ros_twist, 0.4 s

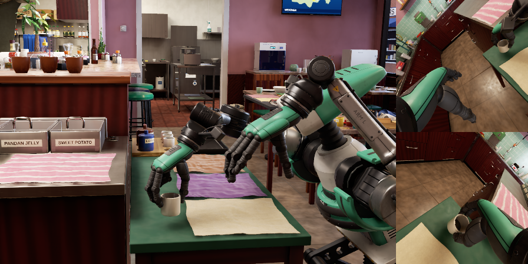R 638 131 68, -1 3 -100, 95 31 0, 41, tips 15 17 124, 24 74 125, 7 72 125, -10 43 56, -22 42 51. L 480 357 194, 0 0 -100, -100 0 0, 96, tips 15 12 123, 21 -106 124, 4 -106 125, -13 -107 122, -28 -104 102. Base. Camera 715 1188 432, -13 -97 -18, -99 13 2

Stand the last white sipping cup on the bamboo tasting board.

right_twist: {linear: {x: -0.049, y: -0.181, z: 0.021}, angular: {x: -0.02, y: 0.00, z: -0.26}}
right_gripper: {position: 0.026}
right_thumb: {thumb_x: 0.000, thumb_y: 0.000, thumb_z: 0.000}
right_index: {index_x: 0.000, index_y: 0.000, index_z: 0.000}
right_middle: {middle_x: 0.000, middle_y: 0.000, middle_z: 0.000}
right_ring: {ring_x: 0.000, ring_y: 0.000, ring_z: 0.000}
right_little: {little_x: 0.000, little_y: 0.000, little_z: 0.000}
left_twist: {linear: {x: 0.000, y: 0.000, z: 0.000}, angular: {x: 0.00, y: 0.00, z: 0.00}}
left_gripper: {position: 0.096}
left_thumb: {thumb_x: 0.000, thumb_y: 0.000, thumb_z: 0.000}
left_index: {index_x: 0.000, index_y: 0.000, index_z: 0.000}
left_middle: {middle_x: 0.000, middle_y: 0.000, middle_z: 0.000}
left_ring: {ring_x: 0.000, ring_y: 0.000, ring_z: 0.000}
left_little: {little_x: 0.000, little_y: 0.000, little_z: 0.000}
cmd_vel: {linear: {x: 0.000, y: 0.000}, angular: {z: 0.000}}
